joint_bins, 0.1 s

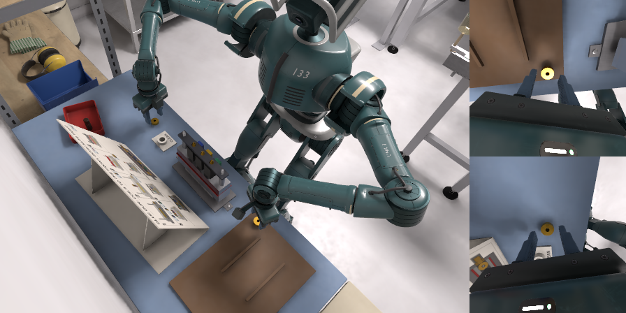R joints 96 67 -106 116 -93 79 -50, 400 -298 40, 1 0 -100, -99 -15 -1, 44. L joints 107 53 -118 119 -87 73 43, 390 220 48, -1 1 -100, -34 -94 0, 44. Torso joints 368. Base. Camera 759 438 984, -41 -38 -83, -74 67 6

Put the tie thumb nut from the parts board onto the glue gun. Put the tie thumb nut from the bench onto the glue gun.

125 127 127 127 126 125 128 102 125 127 127 127 125 126 129 101 128 128 128 128
